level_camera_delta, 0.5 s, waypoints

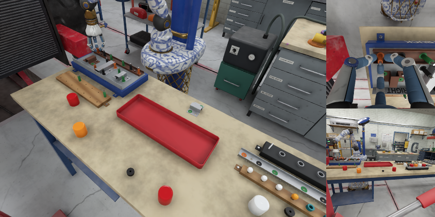R -376 576 1069, 0 100 1, 40 1 -92, 21, tips 0 -19 146, 16 9 146, -16 9 147. Base. Camera 611, 3 71 70, 100 -5 0

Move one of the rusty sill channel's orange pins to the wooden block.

R501500501500499500490t500504500i496498500m505498499 B500500500
